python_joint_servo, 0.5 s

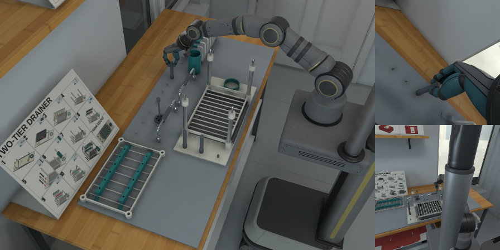R joints 14 59 11 54 -5 31 -9, 701 -69 88, 0 0 -100, 100 1 0, 7, tips 13 28 104, 20 48 106, 5 49 105. Torso joints 576. Base. Camera 158 1127 1141, 25 -63 -74, -93 -36 0
arm.servo_j([0.247, 1.033, 0.194, 0.939, -0.082, 0.537, -0.152])
arm.gripper.move(0.007)
arm.move_thumb(0.013, 0.028, 0.104)
arm.move_index(0.020, 0.048, 0.106)
arm.move_middle(0.005, 0.049, 0.105)
torso.move(0.576)
base.move(0.000, 0.000, 0.000)

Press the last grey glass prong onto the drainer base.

arm.gripper.move(0.000)
arm.move_thumb(0.013, 0.039, 0.100)
arm.move_index(0.018, 0.040, 0.104)
arm.move_middle(0.005, 0.043, 0.103)
